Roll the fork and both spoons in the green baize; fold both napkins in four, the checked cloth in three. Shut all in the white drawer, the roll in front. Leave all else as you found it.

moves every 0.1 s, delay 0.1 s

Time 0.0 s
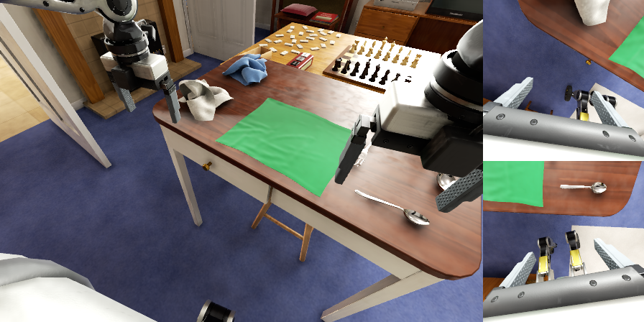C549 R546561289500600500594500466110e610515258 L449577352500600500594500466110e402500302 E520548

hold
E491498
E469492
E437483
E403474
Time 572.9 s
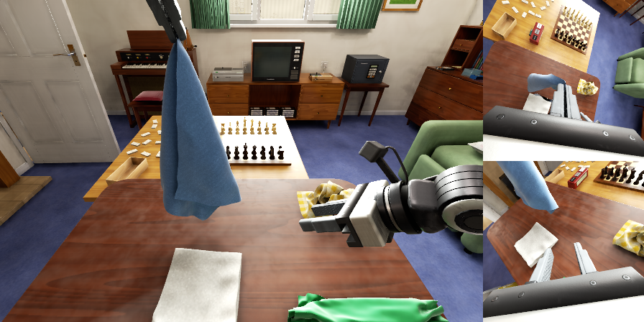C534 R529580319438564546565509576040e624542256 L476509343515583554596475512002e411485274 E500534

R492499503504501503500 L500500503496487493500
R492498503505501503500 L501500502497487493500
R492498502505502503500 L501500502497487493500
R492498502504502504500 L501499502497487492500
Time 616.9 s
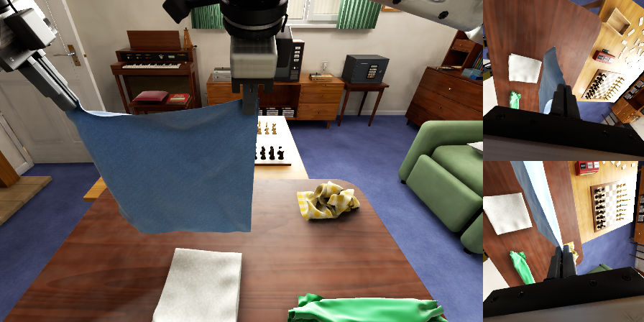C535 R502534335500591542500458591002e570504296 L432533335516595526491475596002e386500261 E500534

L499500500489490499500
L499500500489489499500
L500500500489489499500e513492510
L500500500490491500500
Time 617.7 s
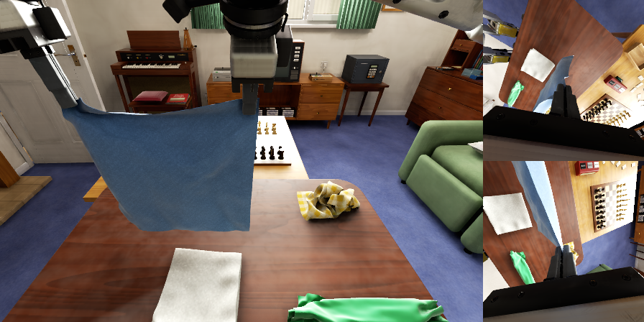C535 R502534335500591542500458591002e570504296 L431532335514599501464504593002e395495270 E500534

hold
hold
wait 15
R500501500 L500501500501501500500
R500503501 L500503501503502500500
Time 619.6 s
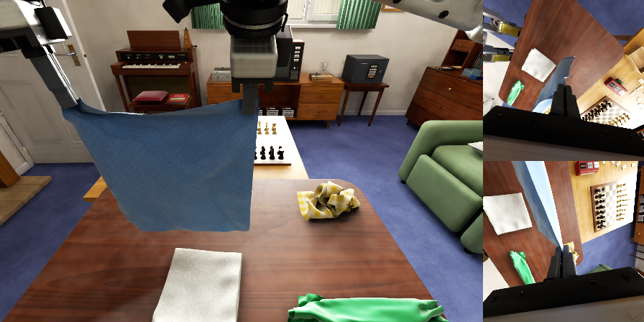C535 R502534335500591542500458591002e570504296 L431532335514599500463506593002e396495271 E500534

R500505502 L500505502505503500500
R500507503499500500500 L500508503507505500500
R500510503 L499510503509506500500
R500512504499500499500 L499512504511507500500
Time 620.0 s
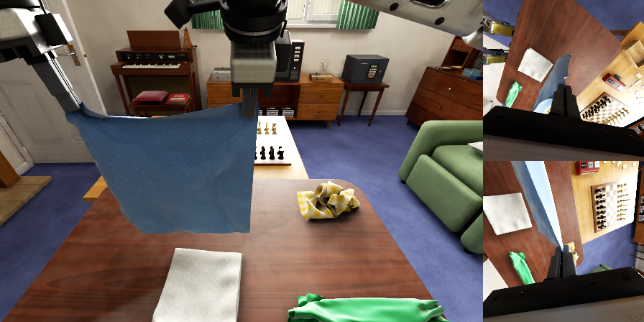C535 R502537336500591541500459591002e570506297 L431535336514599507469497595002e392497268 E500534

R500513504498500499500 L500513504512508500500
R500514505 L500513505513509501500
R500514505499500500500 L500513505513509501500
R500513506 L500513506512508500500
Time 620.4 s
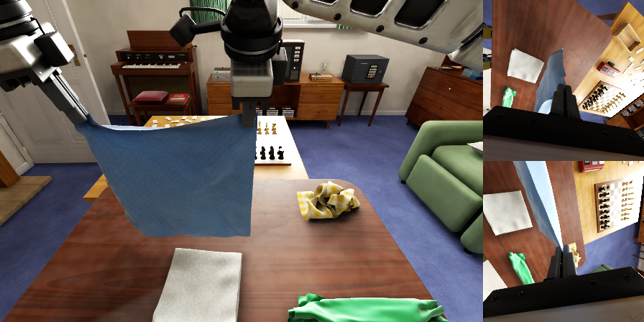C535 R502543338500592539500461592002e570509298 L431541338515596524481479596002e386502263 E500534

R500513509 L500513509511507500500e491508492
R500515513 L500514512510505501500
R500516516502499500500 L500515516508503501500
R500516519503499500500 L500517519506502500500
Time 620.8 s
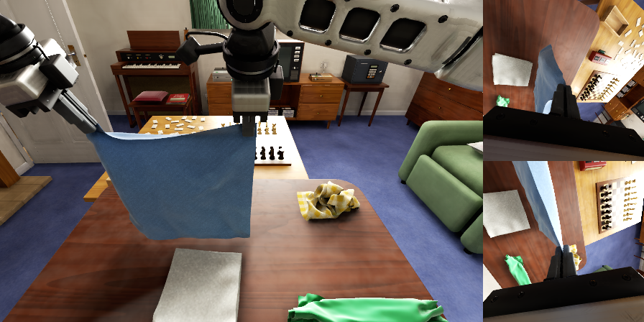C534 R502548341500592539500461592002e570512300 L431546341517592536489466593002e383505261 E500534

R500517522504500501500 L499518522506501500500
R500519523505500500500 L500519524506501500500
R500519524506500500500 L500519524506500500500
R500520524506500500500 L500520523506500500500
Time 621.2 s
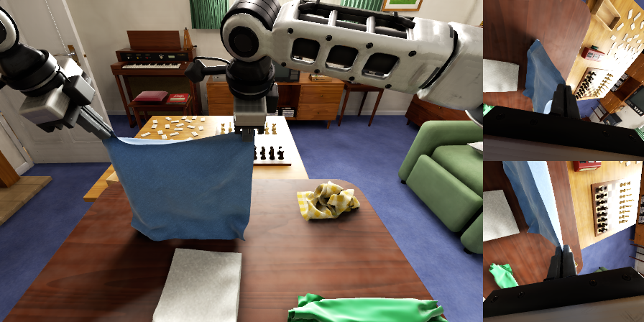C535 R502556352500589545499455589002e569518301 L431555352518588544491456590002e384509266 E500534

R500521523506500500500 L500521523506500500500
R500522523506500500500e498509502 L500521523506500500500
R500521523507500500500 L500521523506500500500
R500521522506500500500 L500521522506500500500e503513511
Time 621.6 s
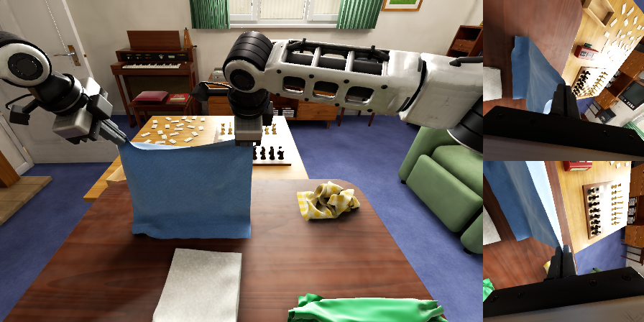C535 R502565361500585552500448585002e568522302 L431563360518584551491450586002e386511270 E500534

R500521522505500500500 L500521522506500500500
R500521521506500500500 L500521522506499500500
R500520520506500500500 L500521521505500500500
R500520520505500501500 L500521520505500500500
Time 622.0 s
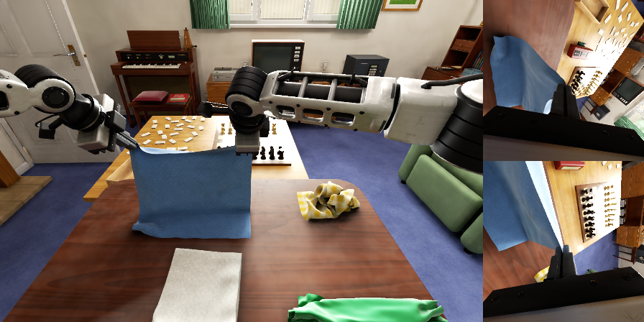C535 R502574370500581559499441581002e565527304 L431572370517580558491443582002e388516276 E500534

R500521521504500501500 L500520520505500500500
R500521521505499500500 L500521520505500500500
R500521520505499500500 L500521520505500500500
R500521519505500500500 L500520519505500500500
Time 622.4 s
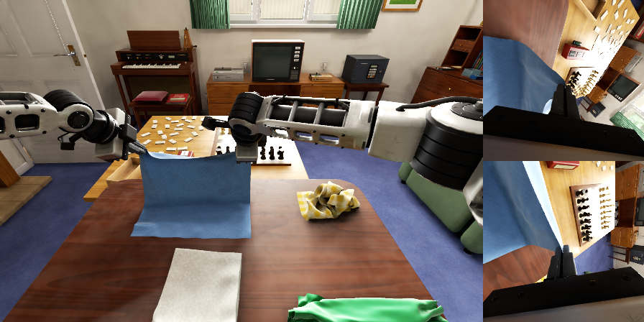C535 R502584381500576565499435576002e561535305 L431583380518575564491437577002e392523283 E500534

R499520519505500500500 L500520519505500500500e512509513
R500519519504500500500 L499519518504499500500e512510512
R500516516504500500500 L500516516504500500500e510513511
R500512513 L500513513503500500500e508510507
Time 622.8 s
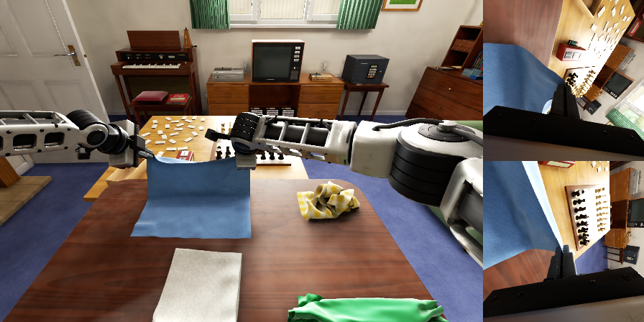C535 R502593389500572570499430572002e556541305 L431591388517571569491432573002e397528288 E500534

R500508508502500500500 L500509509
R500505505502500500500 L500505506501500500500
R500503502 L499502503
L500501500501500500500
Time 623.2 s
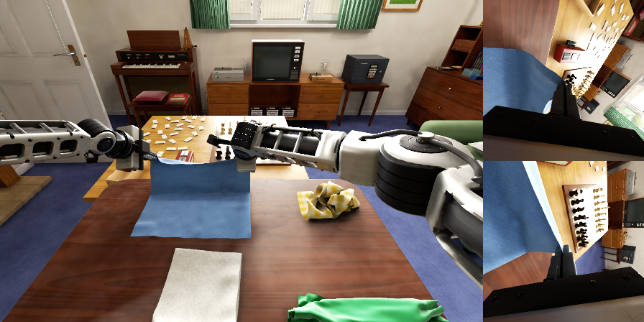C535 R502596392500570572499428570002e554543304 L431594392518569570491430571002e399530290 E500534

hold
hold
hold
E500504
E500519
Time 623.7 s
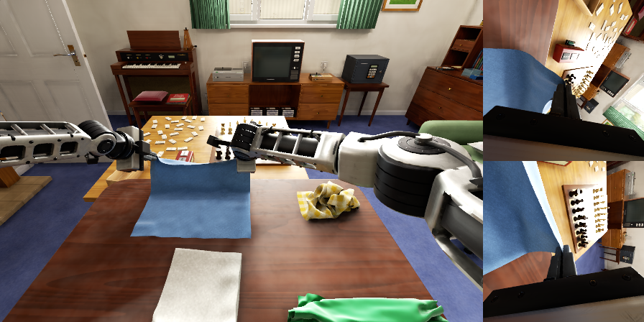C535 R502596392500570572499428570002e554543304 L431595392518568571491430570002e399530290 E500534

E500539
E500548
E500538
hold
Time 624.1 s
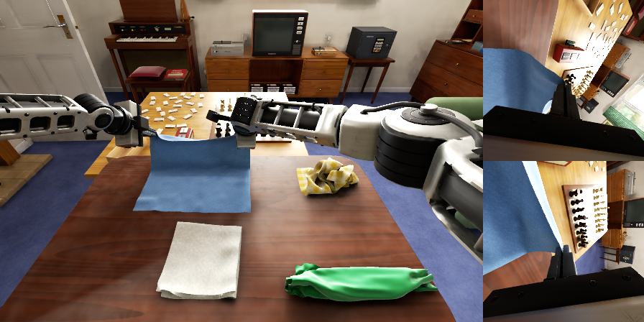C542 R502594393500570572499428570002e554541305 L431592393517568571491430570002e399528291 E500542

hold
hold
hold
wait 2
R500498498499500500500 L499498498499500501500
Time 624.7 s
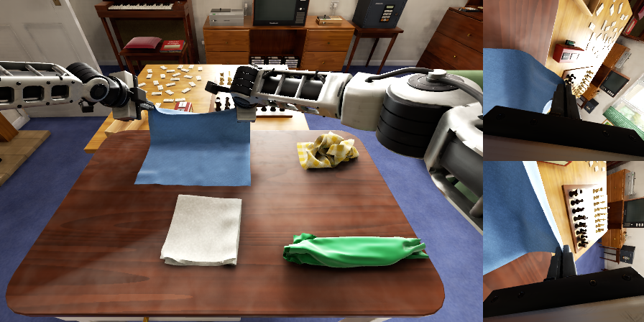C546 R502592394500570572499428570002e554539306 L431590393517568571491430570002e399526291 E500546

R500496495 L499497495498500501500
R500493490497500500500 L498494490497500502500
R500492486496500500500 L497491485496499504500
R501490482495500500500e512487500 L497490481495499504500
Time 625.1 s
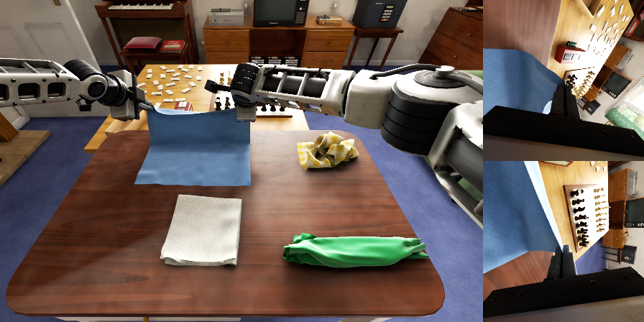C546 R502590391500572570499430572002e557537306 L431588390516571568493432573002e397523289 E500546

R501491478494500500500 L498491478494500504500e488495489
R501494476493500500500 L497494476494500503500e487497488
R500498475493500500500 L498498475494500502500
R501500475494500500500 L500501474495500501500
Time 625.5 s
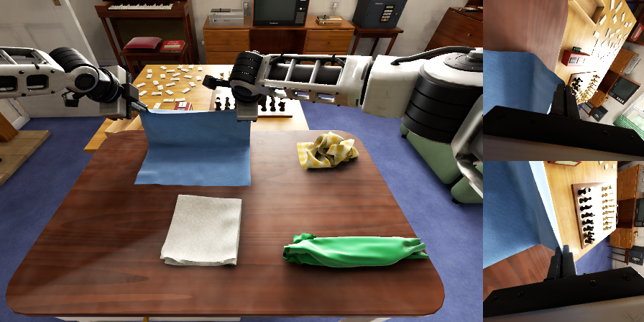C546 R502587381499578563499437578002e562533306 L430585381511577562496438578002e392520284 E500546

R500503474495500500500 L500504473495500501500
R500506474495501500500 L499507473495500500500
R500508475496501500500 L500509474495500500500
R500511476497500500500 L501512475496500500500
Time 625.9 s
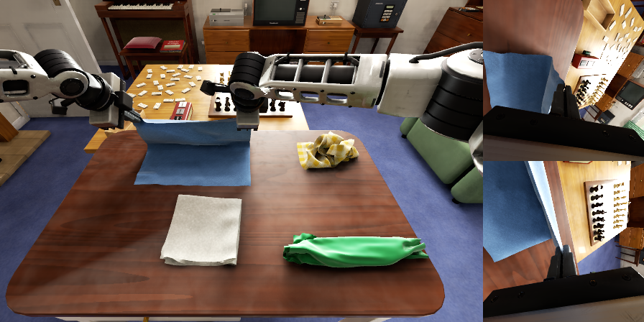C546 R502588371500582558500442582002e565532306 L429587370511581557496443582002e388519280 E500546

R500513477497500499500 L500514476497500500500e489509488
R500514478 L500516477498500500500
R500515479498500500500e505502499 L500516478
R501516480 L500516479499500500500
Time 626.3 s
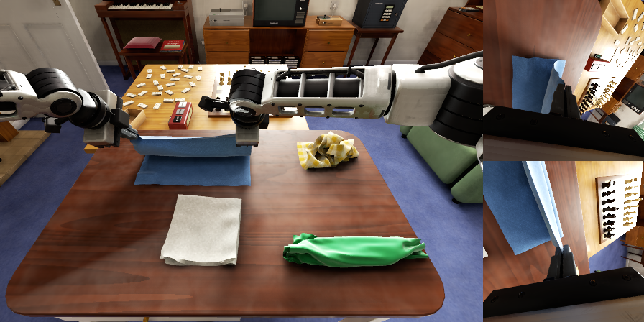C546 R502593361500584555500445584002e568534305 L430592360511584554496446584002e384522275 E500546

R500516483 L500517482e491513489
R500517485 L500518485
R500517487500500500500 L500519486
R501518487501500500500 L501518487501500500500
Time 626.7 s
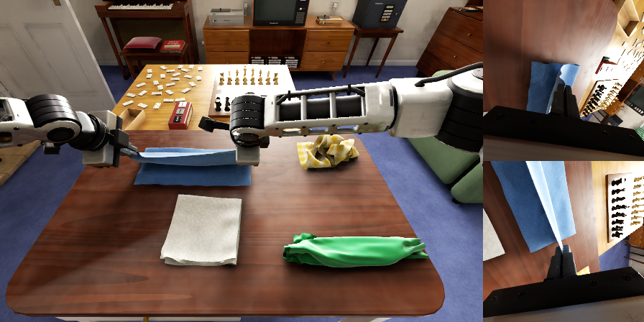C546 R502601353500584554500446584002e570537305 L430601351511584553496447585002e380528271 E500546

R500518488 L500518488502500500500
R500517490501500500500e501506499 L500518489e496515493
R499516491502500500500e499509499 L500517491501500500500
R499514494 L500516494501500500500
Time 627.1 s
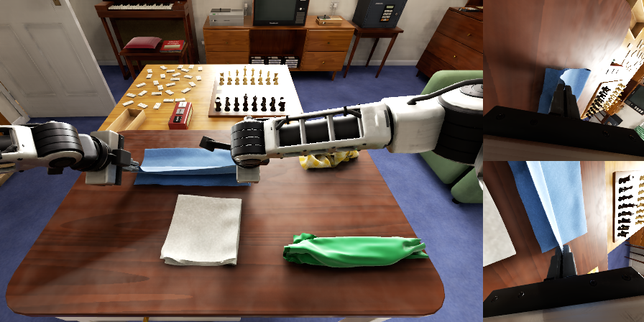C546 R502608348500584555500445584002e570540304 L430608347511583555496445584002e379532269 E500546

R500514497501500500500 L500514497502500500500
R501512500 L500512499502500500500
R500511501501500500500 L500511501e500510499
R500510502502500500500 L500510501501500500500e500512498
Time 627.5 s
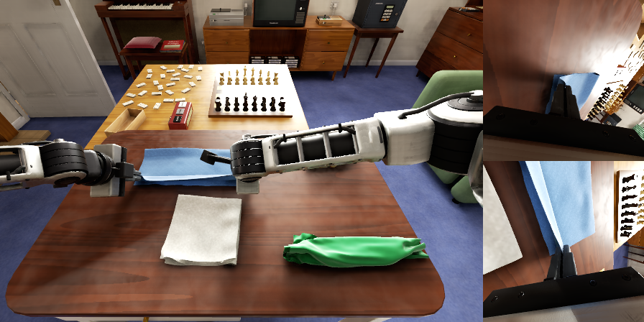C546 R502614347500582557500443582002e570544304 L430614345511582557496443582002e379536268 E500546

R500509501 L499508501e501511499
R500506500501500500500 L499505501501500500500
R500503500 L500504501501500500500
R500501501
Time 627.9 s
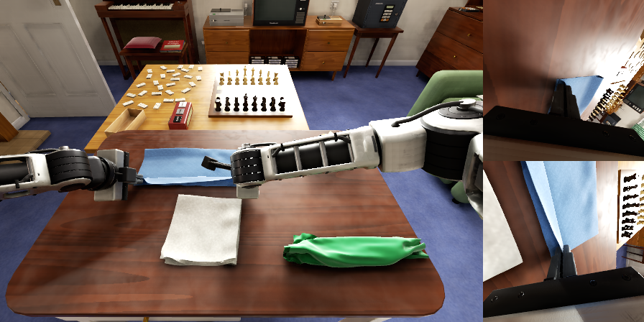C546 R502617347500581558500442581002e569547304 L430617345511581558496442582002e379540268 E500546

R500501501
hold
hold
R500500500500500500513 L500502500500500500513
R500499500
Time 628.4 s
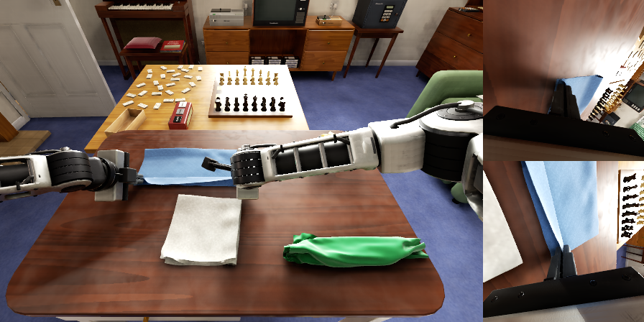C546 R502618347500581559500441581002e569547304 L430617346510580558496442581002e379540268 E500546

L500501500
R500501500 L500502498
hold
L500501499
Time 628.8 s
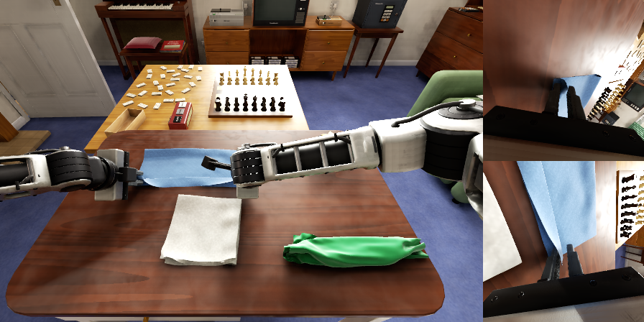C546 R502617347500581559500441581014e569547304 L430616346510580559496441581015e379540268 E500546

hold
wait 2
R500500498 L500501498
R500500496 L500501497
R500500493 L500501495
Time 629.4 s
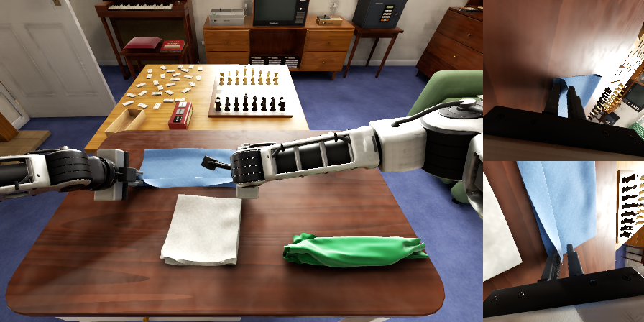C546 R502617347500581559500441581015e569547304 L430616345511580559496441581015e378540267 E500546

R500500491 L500501493
R501499490 L500499492
R501498489 L500497491
R500494490 L499494492
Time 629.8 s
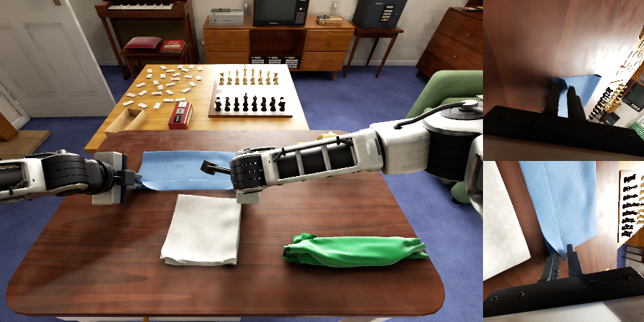C546 R502616343499581559500441581015e570547303 L430616342510580558496442581015e377540265 E500546

R500489491 L500490493
R500483493 L500484495
R501479495 L500479496
R502475498 L500475498
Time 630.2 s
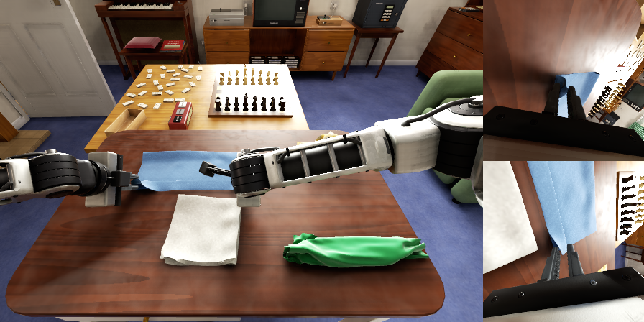C546 R503611339499581559500441581015e572544304 L430611339510580558496442581015e375538261 E500546

R503474499e506483501 L500475500
R502479500e504485501 L500480500
R501486500e500489501 L500487500
R500494500e501497500 L500494501
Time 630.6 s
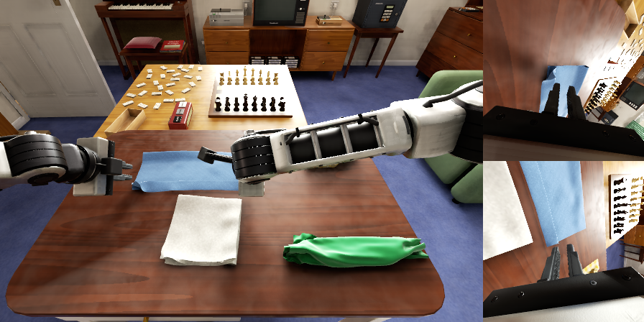C546 R503602339499581559500441581015e573539304 L430602339511580558496442581015e374535259 E500546

hold
L500500500
hold
R500500500 L500500500
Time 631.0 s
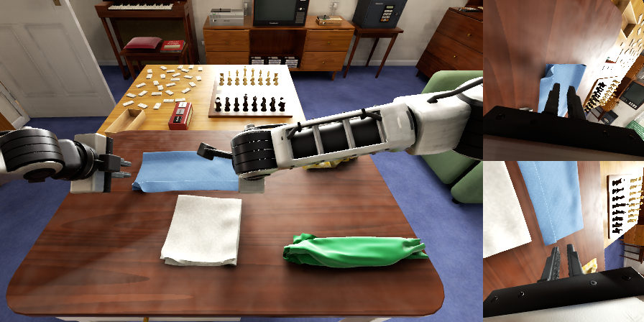C546 R504600339500581559500441581015e574538304 L430601339510580558496442581015e374535259 E500546

R500500500500500500527 L501500500500501500527
R500500500500501501500 L501499501500504502500
R500500500500503502500 L501498502500508505500
R501499500499506504500 L503497504499513509500
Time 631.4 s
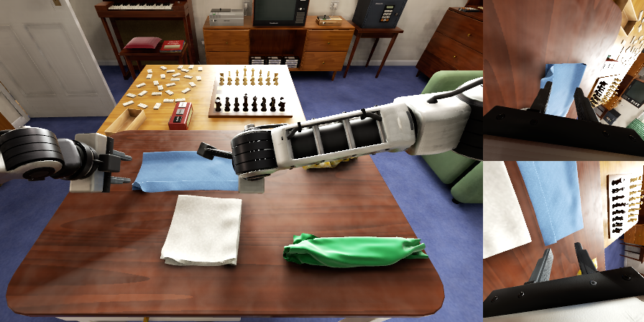C546 R504600339499581559501441581042e574538304 L430600339511581558501442581042e374535259 E500546

R501499500499508506500 L504496505499519512500
R501499501499510507500 L505494506499525516500
R500499500499512509500 L506494507499529519500
R500499500498513510500e501504499 L507493508500532520500e507489515
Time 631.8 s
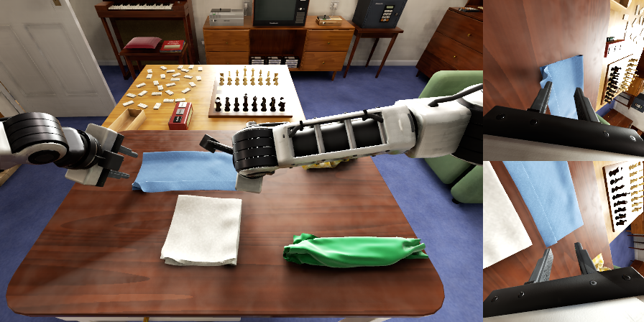C546 R504600339500582557517443581042e575540303 L432598342512584553537447576042e376533262 E500546

R501499500498514510500 L506493508500533521500
R500498501499514510500 L506492507499533522500
R500499500499513509500 L506493507499533521500
R501499501498513509500 L506493508499534520500
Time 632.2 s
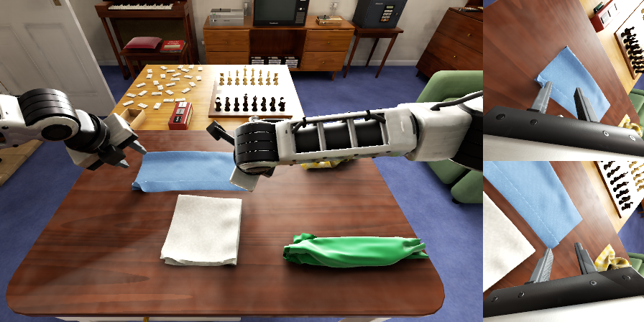C546 R504599339499583556544451575042e576543303 L435595345509588546586470541042e380528271 E500546

R500500501498513510500 L507494509499535520500
R500500501499513509500 L509495509500535519500e512490516
R500501500499513509500 L509496508500535518500e512490515
R500501500498513509500 L510497508500535517500e512492514
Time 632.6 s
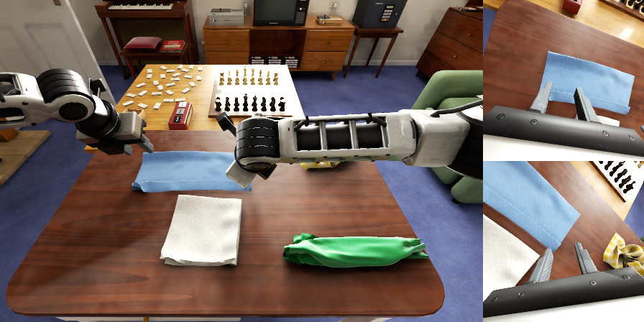C546 R504599339498584554565460565042e576546302 L438593349506591542600497491042e385524277 E500546

R500503501498513508500 L511498509499536517500e514491515
R500503501498513508500 L511498509499536517500
R499502501499512508500 L511497509499536516500
R499502501499512508500 L511498508499536516500
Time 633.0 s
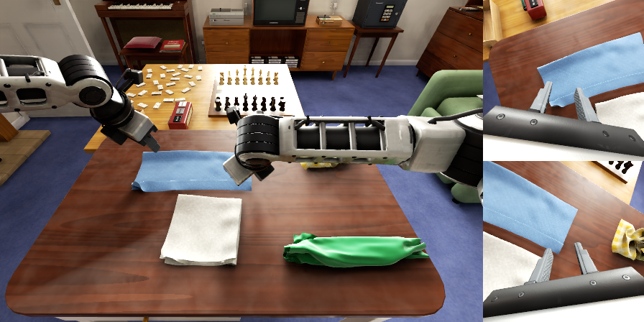C546 R504600340498585552581471552042e577550301 L443591353505593537578520441042e391521284 E500546

R499502501498513508500 L511498508499536516500
R500502501498513508500 L511498509499536516500e516493513
R500503501498512508500 L512499509499536515500
R500503501499511507500 L514500509499536515500
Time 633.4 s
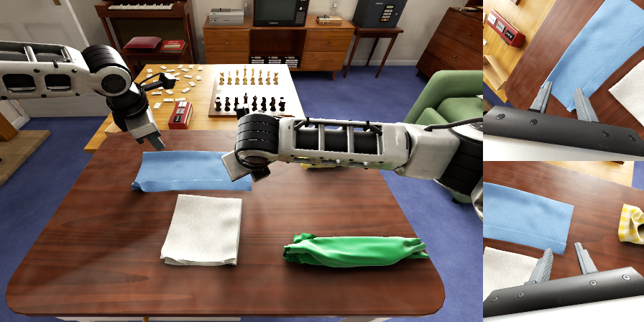C546 R504601340497586550591481538042e576552300 L447590356502594534538531413042e396519288 E500546

R499504501499510507500 L515502508499537514500
R498504501499509506500 L517503509499537514500
R498505502499509505500 L518504509499537513500e520499513
R499505502498508505500 L520505508498537513500e522499513
